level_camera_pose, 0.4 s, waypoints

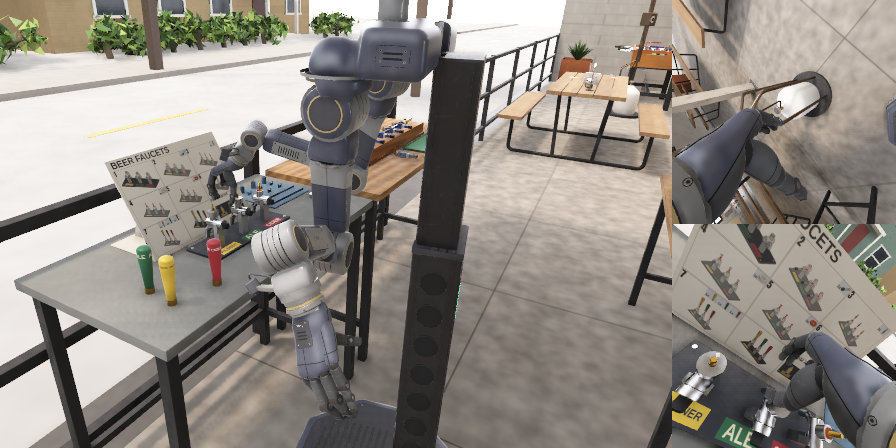R -330 563 1404, 0 100 0, -89 0 46, 49, tips 20 15 125, 24 79 125, 7 80 125, -10 40 66, -22 40 59. L 33 545 608, 69 69 23, 21 -50 84, 96, tips 15 12 123, 21 -106 124, 4 -106 125, -13 -107 122, -28 -104 102. Base. Camera 682, 1 42 91, 100 -3 0
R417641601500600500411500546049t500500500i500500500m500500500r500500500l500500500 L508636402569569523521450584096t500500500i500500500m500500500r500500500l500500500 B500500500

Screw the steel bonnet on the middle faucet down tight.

R418641605500600500405500530043t493506499i499500500l501500501 L508636402569569523522451584096
